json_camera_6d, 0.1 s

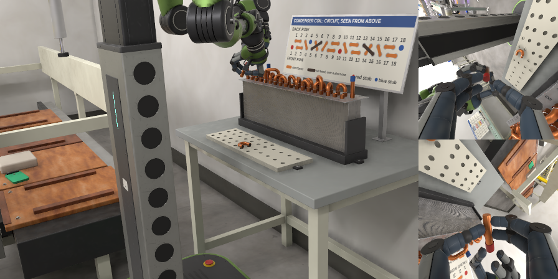R 120 -239 1609, -28 43 86, -88 -46 -6, 8, tips 0 -13 129, 12 12 131, -12 12 130. L 150 -295 1643, -37 77 -51, 62 62 48, 17, tips 0 18 146, 12 -17 147, -12 -17 147. Base. Camera 522, -7 -95 -29
{"right": {"position": [0.120, -0.239, 1.609], "rotation": [-0.370, 0.777, -0.509, -0.884, -0.462, -0.063], "gripper": 0.008, "thumb": [0.000, -0.013, 0.129], "index": [0.012, 0.012, 0.131], "middle": [-0.012, 0.012, 0.130]}, "left": {"position": [0.150, -0.295, 1.643], "rotation": [-0.689, 0.141, 0.710, 0.622, 0.618, 0.481], "gripper": 0.017, "thumb": [0.000, 0.018, 0.146], "index": [0.012, -0.017, 0.147], "middle": [-0.012, -0.017, 0.147]}, "base": [0.000, 0.000, 0.000]}

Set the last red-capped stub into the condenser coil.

{"right": {"position": [0.120, -0.239, 1.609], "rotation": [-0.371, 0.776, -0.509, -0.884, -0.464, -0.063], "gripper": 0.000, "thumb": [0.000, -0.010, 0.127], "index": [0.012, 0.010, 0.129], "middle": [-0.012, 0.010, 0.129]}, "left": {"position": [0.149, -0.293, 1.642], "rotation": [-0.687, 0.136, 0.714, 0.625, 0.612, 0.485], "gripper": 0.017, "thumb": [0.000, 0.018, 0.146], "index": [0.012, -0.017, 0.147], "middle": [-0.012, -0.016, 0.146]}, "base": [0.000, 0.000, 0.000]}
